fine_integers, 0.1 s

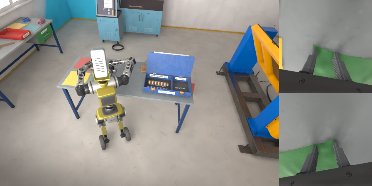R 472 -184 14, 4 -3 -100, -50 -86 0, 36. L 583 10 14, 4 -3 -100, -50 -87 1, 36. Base. Camera -1125 105 1386, 63 -27 -73, -37 -93 2
47203,-18395,1400,30168,-8176,787,3613,58317,981,1396,30142,-8033,766,3609,0,0,0

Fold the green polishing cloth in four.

47091,-18687,1074,30164,-8147,772,3614,58471,1229,1192,30146,-8019,761,3614,-1,-2,0
